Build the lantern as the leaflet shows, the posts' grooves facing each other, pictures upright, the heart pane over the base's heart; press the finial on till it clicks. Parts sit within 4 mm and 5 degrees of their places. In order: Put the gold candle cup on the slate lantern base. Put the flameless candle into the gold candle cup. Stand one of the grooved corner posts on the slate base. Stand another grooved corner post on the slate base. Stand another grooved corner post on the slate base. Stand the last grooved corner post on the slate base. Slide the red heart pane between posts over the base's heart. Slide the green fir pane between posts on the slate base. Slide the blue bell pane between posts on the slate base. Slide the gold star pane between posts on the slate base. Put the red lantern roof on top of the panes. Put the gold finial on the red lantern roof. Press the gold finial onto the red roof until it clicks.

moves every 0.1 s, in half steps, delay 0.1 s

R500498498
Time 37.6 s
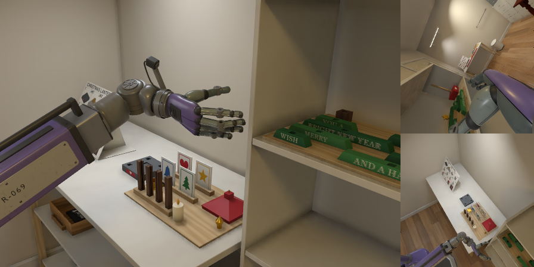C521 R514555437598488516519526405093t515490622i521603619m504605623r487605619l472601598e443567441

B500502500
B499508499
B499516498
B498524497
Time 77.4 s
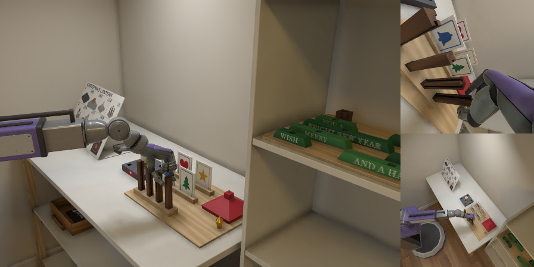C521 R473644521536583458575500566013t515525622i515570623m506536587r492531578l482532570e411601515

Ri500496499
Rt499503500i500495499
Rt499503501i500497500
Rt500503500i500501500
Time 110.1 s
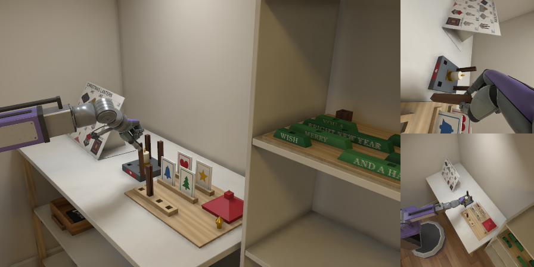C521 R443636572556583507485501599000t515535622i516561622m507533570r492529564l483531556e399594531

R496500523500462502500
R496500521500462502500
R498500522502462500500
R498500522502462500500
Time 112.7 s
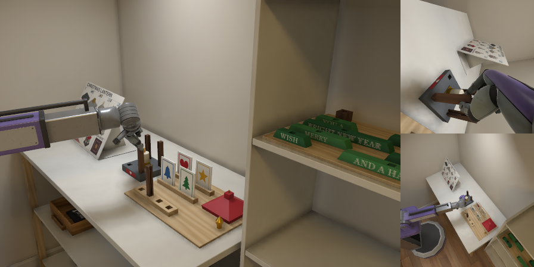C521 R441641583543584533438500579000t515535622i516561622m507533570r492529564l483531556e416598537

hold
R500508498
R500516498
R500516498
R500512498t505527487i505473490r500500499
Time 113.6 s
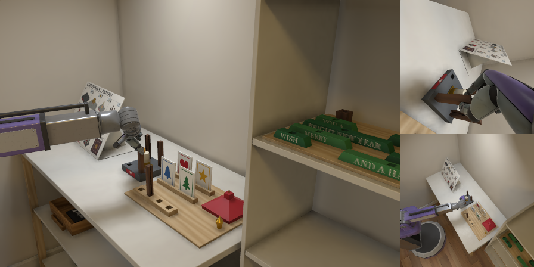C521 R441645583543584533438500579000t515534622i516562622m507533570r492529565l483531556e416601537

Rt501500499r500500499
Rt501498499i500502500
Rt500493500i499506501m500500504r500500503l500499504
Rt500492500i499508501m500501505r500501507l499500505
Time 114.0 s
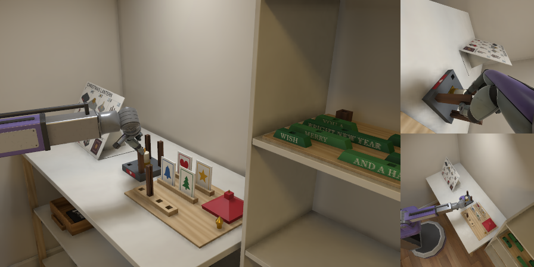C521 R441645583543584533438500579001t515532622i516564622m507533570r492529565l483531556e416601537

Rt499495500i499504500m500502511r500501505l499500509
Rt500499500m500501506r500500503l500500505
Ri500499500r499502507l500501505
Rm499501503l500502504
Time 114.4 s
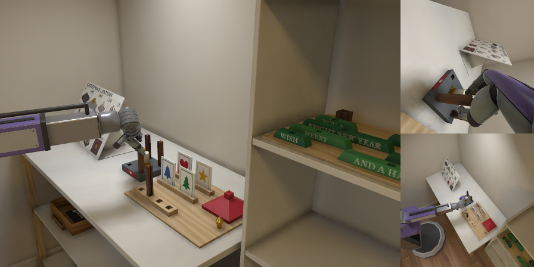C521 R441645583543584533438500579011t515525622i515570623m507534579r492529571l482531564e416601537

Rr500501503l500502504
Rm500501503r500500502l500501504
Rm500501503r500500501l500500503
R500494498m500501503l500500501
R500476498m500501503l500500501
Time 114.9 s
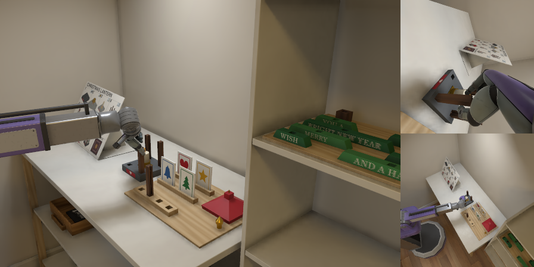C521 R441645583543584533438500579011t515526622i515569623m506535584r491531578l482532570e416601537

R501456494t500499500i500501500
R508448467t500498500i500502500m500500502
R519454436500498500500m500500501
R526466413i500501500
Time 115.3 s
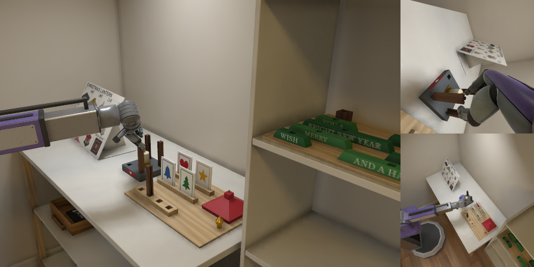C521 R442638581543584533438500579013t515525622i515570623m506536586r491531578l482532570e417595535

R531478402502496500500
R533482396502494498500
R533484396
R531488398500496498500
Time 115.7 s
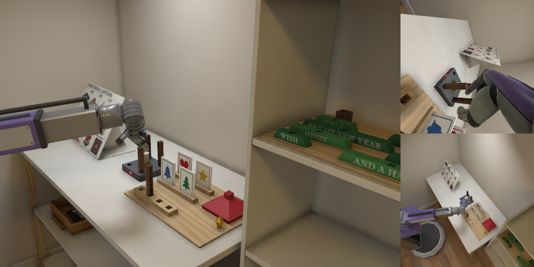C521 R448632561542583535436500577014t515524622i515571623m506536587r491531578l482532570e423591518

R528496406500496500500
R522510427500496500500
R515522452
R508518477
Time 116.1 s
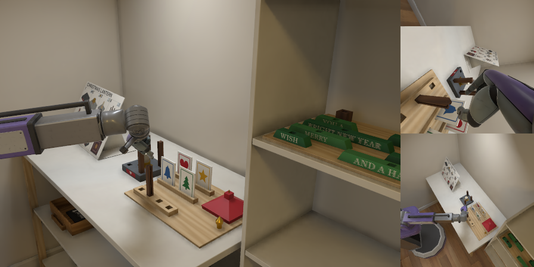C521 R454632543542583537434500575014t515524622i515571623m506536587r491531578l482532570e429591502

hold
hold
hold
hold
hold
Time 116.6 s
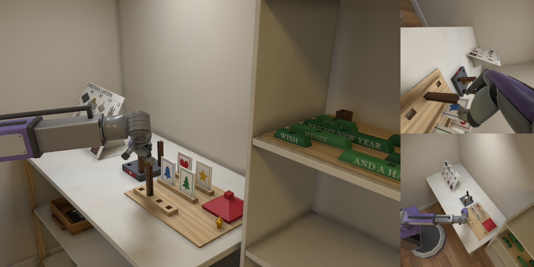C521 R455634540542583537434500575014t515524622i515571623m506536587r491531578l482532570e430593500

R498498500
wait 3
R498514498
R498532498
R498536498500502500500
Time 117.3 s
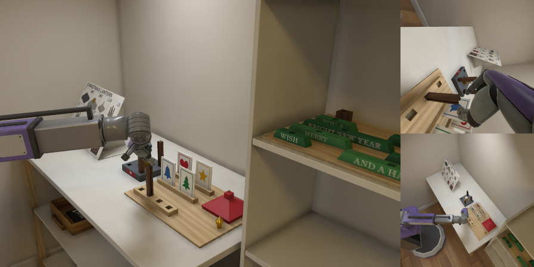C521 R455636540542583537434500575014t515524622i515571623m506536587r491531578l482532570e430594500

R498530498
R498524500
R498520500
R498510498
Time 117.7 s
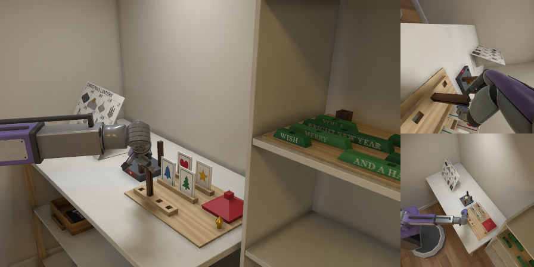C521 R455643540542583537434500575014t515524622i515571623m506536587r491531578l482532570e429600500

R498502498
hold
Rt500503500i500494499
Rt500505500i501493499
Ri501495500
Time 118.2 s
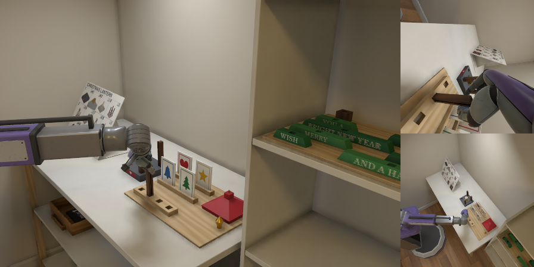C521 R454644540542583537434500575013t515524622i515569623m506536587r491531578l482532570e429601500

Rt500504500i500500501
Rt500504500i499500500
Rt500504500i500497499
Rt500504500
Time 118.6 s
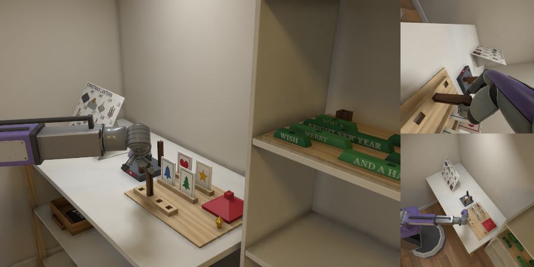C521 R454644540542583537434500575005t515530622i515565623m506536587r491531578l482532570e429601500

Rt500504500i500499500
Rt500505498
Rt502518492i503485496m500499497r500499496l501499498
Rt504528486i506470489m500498496l501499496
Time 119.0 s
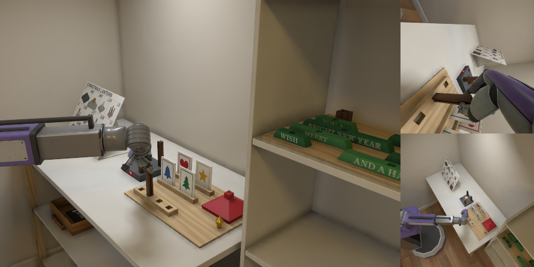C521 R454644540542583537434500575001t515534622i515565623m506536587r491531578l482532570e429601500

Rt504530484i506467486m500498496r500499496l502499496
R498492498t504531484i507466486m500498496r500499496l502500496
R498482498m500498496r500499496l501500496
R500474498i506467485m500499496r500499496l501499496
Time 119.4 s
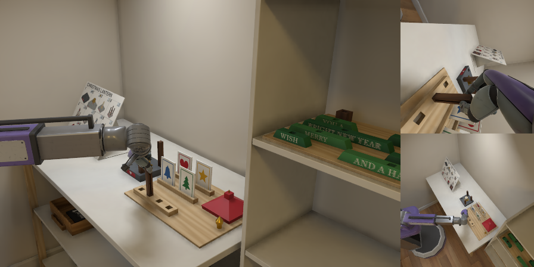C521 R454643540542583537434500575000t516536621i516562622m506534582r492530574l483531565e429601500

R500472500t504531483m500499496r500499496l500499496
R500478500m500499496r500499496l500500496
Rm500499496r500499496
Rm500499496r500499496l500500498
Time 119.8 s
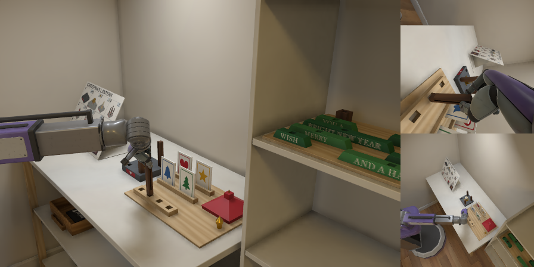C521 R454639540542583536434500575000t515536621i517562622m506532577r492529569l483531560e429596500

R498498498
Rm500500497r500500497
R496496500
R485488512
R469480526t505531483m500501498r500501498
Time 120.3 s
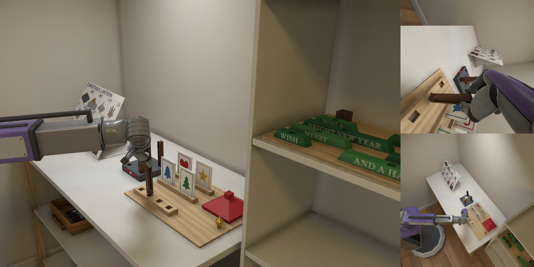C521 R454638540542583537434500575000t515536621i517562622m507532572r492528566l483531557e429596500

R448480542
R432484556
R423488567
R422490573502500500500
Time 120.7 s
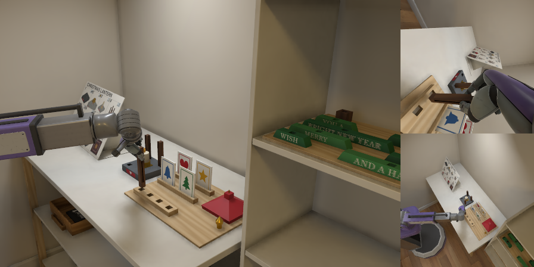C521 R445635548542583536434500575000t515536621i517562622m507533570r492529565l483531557e420593507

R431492582
R443494589
R458494597
R471492602
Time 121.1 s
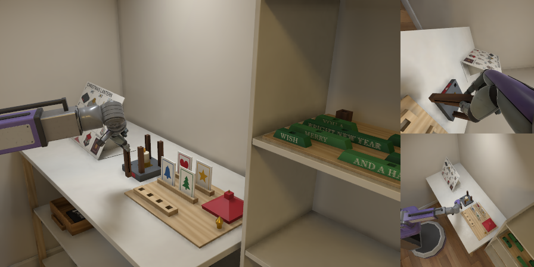C521 R430633566543583536435500576000t515536621i517562622m507533570r492529565l483531557e406592521

R484492606
R492496606500500500500
R496502593
R496506575
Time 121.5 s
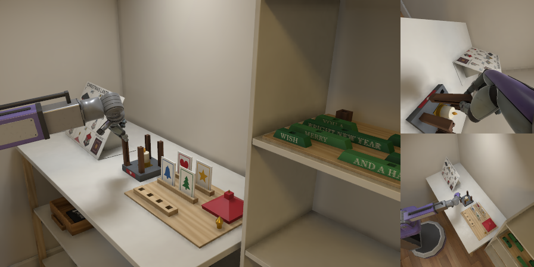C521 R426632588542583536435501576000t515536621i517562622m507533570r492529565l483531557e403591540

R498514553
R500520534
R502520516
R500516504
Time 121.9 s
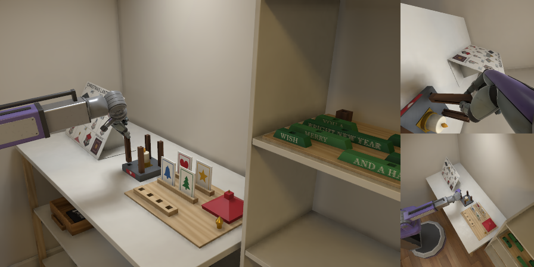C521 R426636600542583536435501576000t515536621i517562622m507533570r492529565l483531557e403594550

hold
R500502496
hold
hold
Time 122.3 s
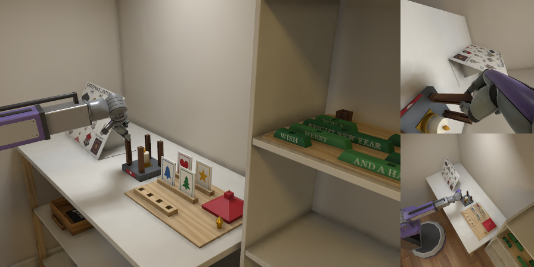C521 R426638601542583536435500576000t515536621i517562622m507533570r492529565l483531557e404596551

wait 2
Rt506531483r500500498
hold
R500496496
hold
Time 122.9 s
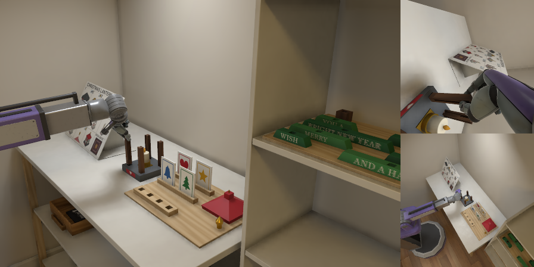C521 R426638601542583536435500576000t516536621i517562622m507533570r492529564l483531557e404596551

hold
hold
R500502500504496502500
R502504502506490501500
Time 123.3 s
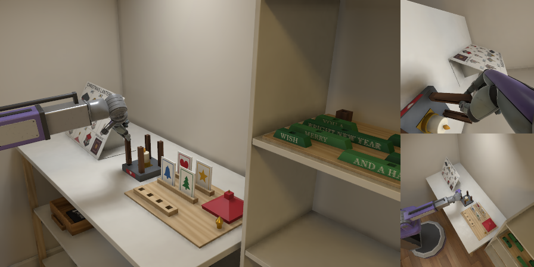C521 R426638601542583537434500575000t516536621i517562622m507533570r492529564l483530557e404596551

hold
R502498498502496500500
hold
hold
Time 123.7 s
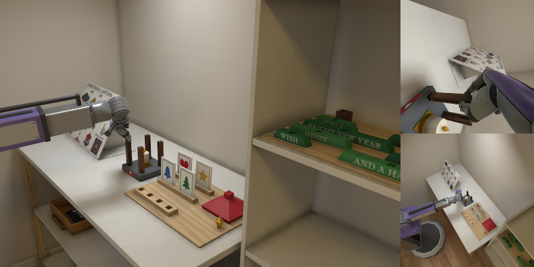C521 R426638601540582541431498572000t516536621i517562622m507533570r492529564l483530557e406597550

hold
R500502496
R500504496
R498506496
R498508498
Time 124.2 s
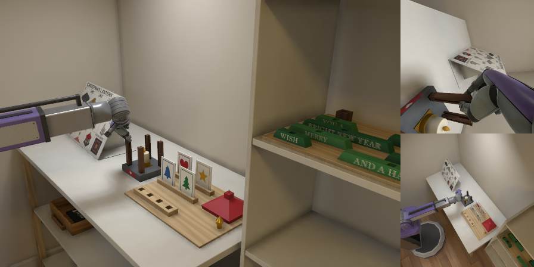C521 R426639601540582541431498572000t517536621i517562622m507533570r492529564l483530557e406598550

R500508498
R500508498
hold
hold
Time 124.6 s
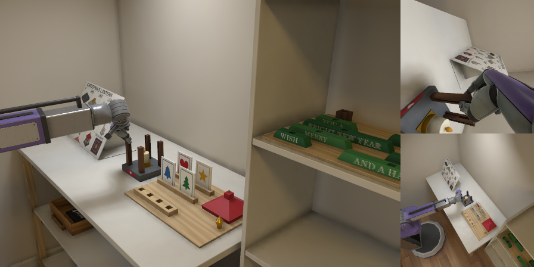C521 R426641601540582541431498572000t517536621i517562622m507533570r492529564l483530557e406600550

hold
R500506498
R500514498
R500514498
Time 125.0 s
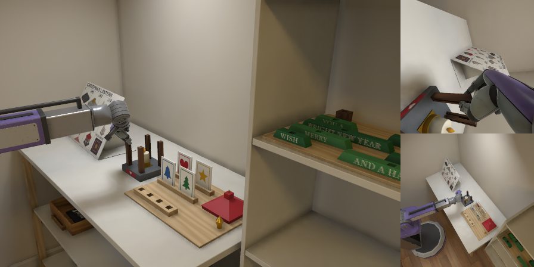C521 R426643601540582541431498572000t517536621i517562622m507533570r492529564l483530557e406600550

R500512498t504524489i504474490
Rt501508497i501491498r500500499
Rt500499500i501500500r500500499
Ri501500500r499500500
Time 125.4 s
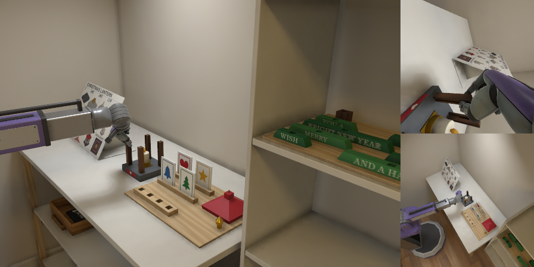C521 R426645601540582541431498572000t516535621i516563622m507533570r492529564l483530557e406603550

Rt501499500i501500500r499500500
Ri500501500r500500499
Rt500498500i500502500r500500499
Rt500497500i500503500
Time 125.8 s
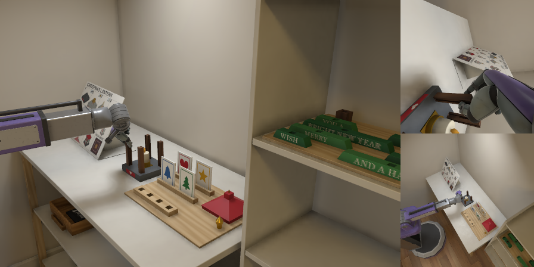C521 R426645601540582541431498572000t517533621i517565623m507533570r492528565l483530557e406603550

Ri500502500
Rt499496500i499503500m500502505r500501504l500500502
Rt499495500i499503500m500501510r500501506l500501508
Ri499502500m500500510l500500506
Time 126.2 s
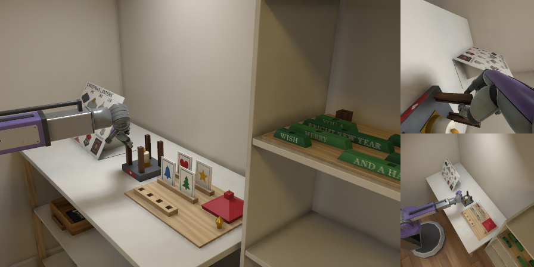C521 R426645601540582541431498572006t516529621i516568623m507534573r492529567l483530558e406603550

Rm500502509r499500506l500501509
Ri499499500r499500505l500501506
Rm500502504r499501503l500501505
Rm500501503r500501502
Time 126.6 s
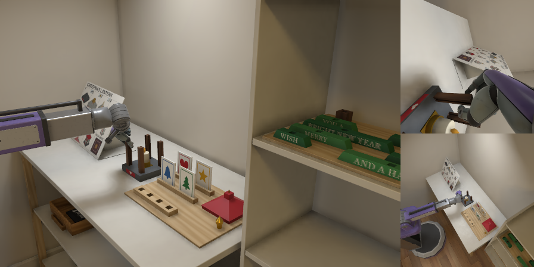C521 R426645601540582541431498572011t515526621i515569623m507535584r491530575l482531567e406603550

R498486496r500501502l500501502
R498462496l500501502
R500444498m499500501r500501501
R500438498
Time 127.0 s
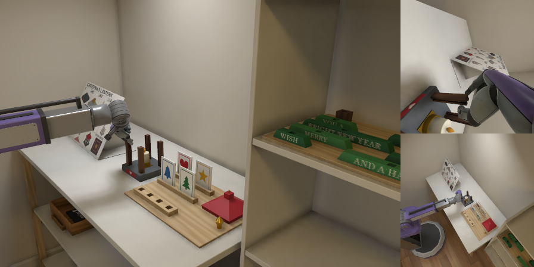C521 R426640601540582541431498572011t515526621i515569623m507536586r491531578l482532570e406600550

R500452498
R500476498
R500492498
hold
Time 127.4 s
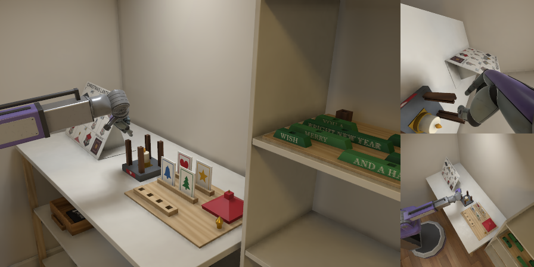C521 R426633601540582541431498572011t515526621i515569623m506536587r491532578l482532570e406592550

hold
Ri500501500
Rt499496502i500506501m500502504
Rt499485503i500517500m499512519
Rt500476502i505524499m499539534
Rt500471499i506524497m498559530
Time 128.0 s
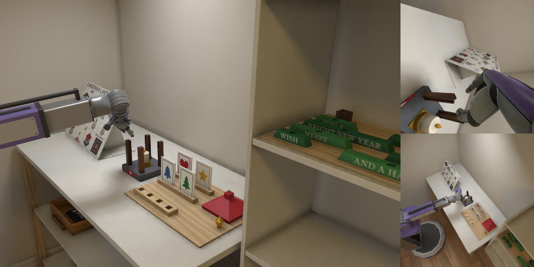C521 R426632601540582541431498572030t514517624i515581623m505543600r491532578l482532570e406592550

Rt501479498i506519496m502549516
Rt500488498i505510497m502531502
Rm502514499
hold
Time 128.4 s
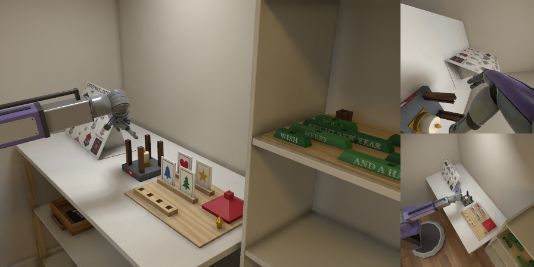C521 R426632601540582541431498572093t515491623i523603619m506601624r491532578l482532570e406592550

R502496498500502500500t500501499i500499500m500500499
R513490494496512502500t500505500i500496502m500495500
R527484489495524507500t500508500i500493503m500491500
R536486484495530509500t500510500i500491503m500490500
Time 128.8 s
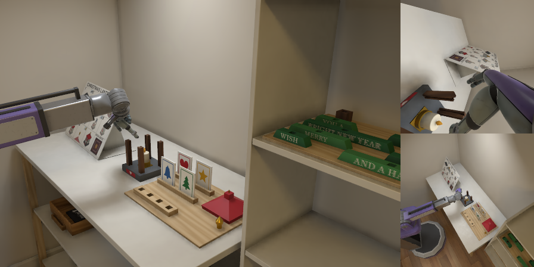C521 R428631600541583537435498576092t515494622i524601620m506601623r491532578l482532570e406591550

R542492483495534509500t500510500i500492502m500489500
R544496483493536509500t500510500i500492502m500489500
R544498483493536509500t500511500i500491501m500489500
R542500483495534509500t500509500i500490501m500490500
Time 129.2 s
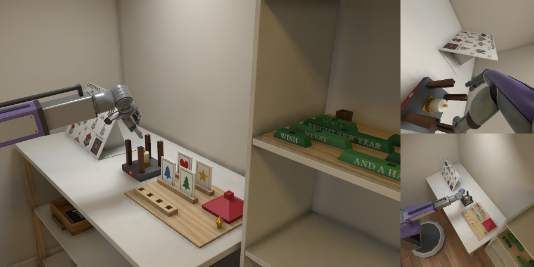C521 R437630597542588522456498590066t515507622i524590623m506587623r491532578l482532570e409589550

R542500483497534508500t500507500i500489500m500490500
R542500483497536508500t500505500i500491500m500489500
R544500481497536510500t500505500i500493500m500489500
R544500481497536510500t500506500i500493500m500494500
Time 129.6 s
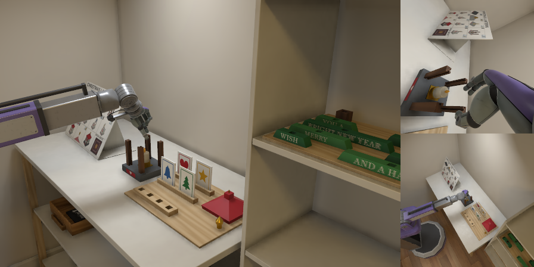C521 R447631593540591509480499598044t515516622i524577623m506573623r491532578l482532570e413588550

R544500483499534510500t500507500i500492500m500495500
R544500483499534510500t500507500i500492500
R544502481499534510500
R544502481501536510500t500505500
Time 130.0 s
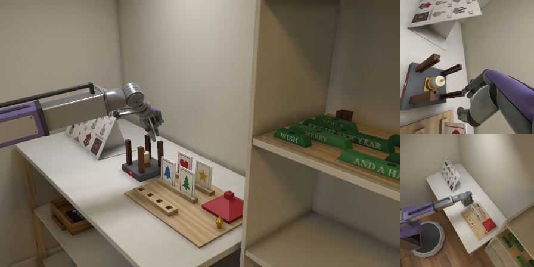C521 R456632590533594499505499600028t515524622i524567623m506567623r491532578l482532570e419587550

R544500481501536510500t500501499m500499499
R544500483501534510500t500506498i500497499m500497498r500499498l501500500
R544500483503534510500t500503500i500500499m500500499r500500499l500500501
R544502481503536510500i500501500m500501501
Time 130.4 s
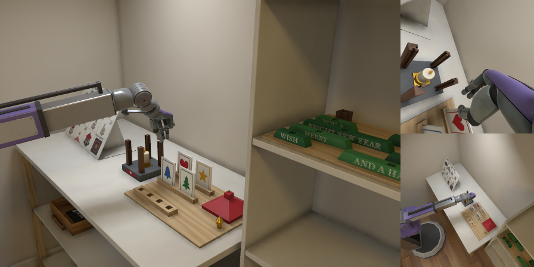C521 R465633586524597493531500595021t515528621i524564623m506565622r491531578l482532570e425587551

R546502479505536509500
R544502479505534508500
R544504479505534508500
R544506481505536508500
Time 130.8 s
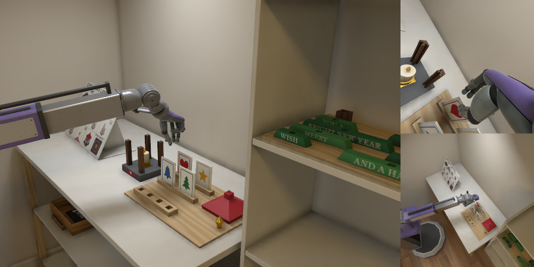C521 R475634582515599491554500584022t515529622i524566623m506566623r491532578l481532571e432587551

R544512481507534507500
R538520482507530507500
R530526485505524506500
R517518490502514502500
